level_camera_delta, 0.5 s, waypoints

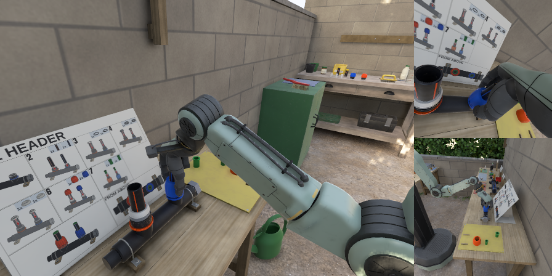R -84 368 479, -1 100 -1, -47 0 89, 45, tips 19 23 149, 30 87 150, 8 86 150, -13 51 68. Base. Camera 475, 1 43 90, 100 -2 0

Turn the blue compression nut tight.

R500499500500583500485t502514497i500494498m500493498r500500500 B500500500
